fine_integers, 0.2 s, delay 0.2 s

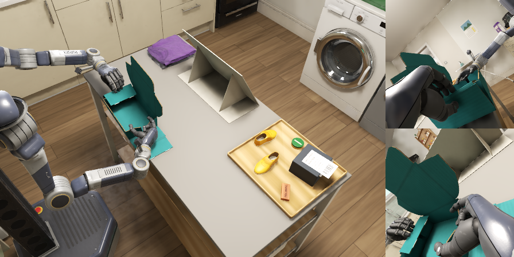R 502 -112 69, 3 100 -6, 100 -3 -3, 48, tips 19 4 123, 15 92 126, 6 44 75, -10 40 66, -21 39 60. L 503 118 87, 3 -76 -65, -2 65 -76, 18, tips 15 -30 124, 21 -63 125, 4 -64 125, -13 -63 122, -28 -63 109. Base. Camera 142 -994 1111, 38 53 -76, 81 -59 0
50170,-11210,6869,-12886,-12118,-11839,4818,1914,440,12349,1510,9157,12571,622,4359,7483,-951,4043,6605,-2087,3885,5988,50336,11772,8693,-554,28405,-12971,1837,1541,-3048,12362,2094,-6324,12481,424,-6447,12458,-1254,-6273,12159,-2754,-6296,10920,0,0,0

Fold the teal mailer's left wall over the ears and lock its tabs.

50309,-11102,5509,-13025,-11843,-11559,5365,1019,389,12318,502,10031,12190,622,4358,7382,-954,4049,6605,-2065,3878,5993,50440,12608,9402,-545,27862,-14017,1161,1539,-3491,12264,2088,-6109,12420,422,-6352,12411,-1238,-6285,12187,-2758,-6208,10920,-6,1,1
